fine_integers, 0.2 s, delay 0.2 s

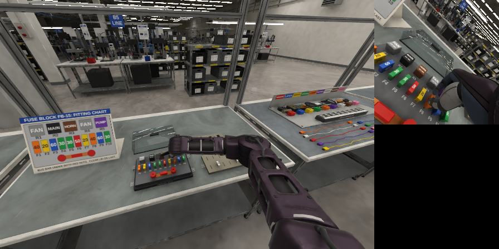R 579 -58 80, 0 0 -100, 100 1 0, 2, tips 13 29 105, 13 50 105, 5 37 63, -8 34 55, -18 33 50. Base. Head -14 35. Camera 137 -23 605, 79 -20 -58, -25 -97 0
57949,-5787,7996,22145,22257,33,201,1287,2887,10458,1309,5024,10526,525,3673,6279,-810,3389,5550,-1819,3273,4997,0,0,0,-2509,6189

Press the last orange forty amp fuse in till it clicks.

57790,-6341,5675,22136,22262,47,214,1244,2934,10402,1309,4924,10526,520,3632,6255,-815,3409,5572,-1795,3275,5009,3,0,-1,-2529,6194
